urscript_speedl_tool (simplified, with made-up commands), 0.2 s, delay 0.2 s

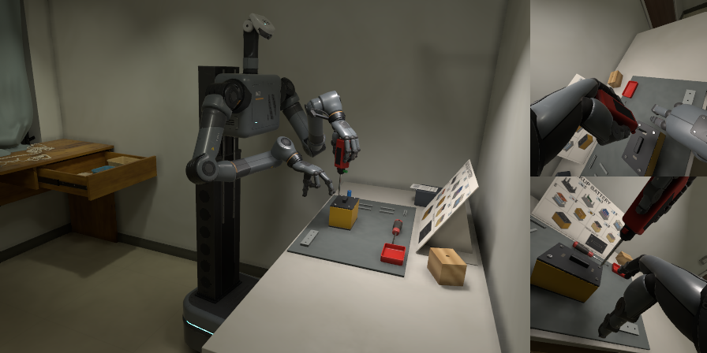R 215 466 1417, 25 95 -17, 77 -30 -56, 96, tips 17 -13 122, 29 106 123, 6 107 125, -13 40 66. L 296 326 1423, 1 100 1, -53 0 85, 36, tips 17 -21 123, 26 -73 125, 6 -73 125, -14 -67 121. Base. Camera 613, 1 28 96, 100 -3 0

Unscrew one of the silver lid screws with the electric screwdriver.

right: speedl(in_tool([-0.003, -0.003, -0.001, 0.00, 0.00, 0.00]), a=5)
right: rq_move(0)
right: set_thumb([0.000, 0.000, 0.000])
right: set_index([0.000, 0.000, 0.000])
right: set_middle([0.000, 0.000, 0.000])
right: set_ring([0.000, 0.000, 0.000])
left: speedl(in_tool([0.000, 0.000, 0.000, 0.00, 0.00, 0.00]), a=5)
left: rq_move(200)
left: set_thumb([0.000, 0.000, 0.000])
left: set_index([0.000, 0.000, 0.000])
left: set_middle([0.000, 0.000, 0.000])
left: set_ring([0.000, 0.000, 0.000])
set_base([-0.008, 0.000, 0.31])
